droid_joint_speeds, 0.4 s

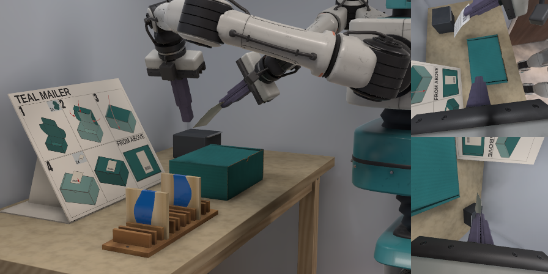R joints 114 32 -117 120 -135 86 15, 576 -184 200, 81 -27 -53, 54 -3 84, 0. L joints 108 27 -102 75 123 -71 137, 553 51 195, 3 -43 -90, -100 -7 0, 0. Torso joints 394. Base. Camera -261 1375 423, 49 -85 -18, -87 -50 0

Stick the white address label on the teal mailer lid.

[-0.08, -0.67, 0.17, 0.01, 0.28, 0.48, 0.34, 1.00, 0.00, 0.00, 0.00, 0.00, 0.00, 0.00, 0.00, 1.00, 0.000, 0.000, 0.000, 0.000]
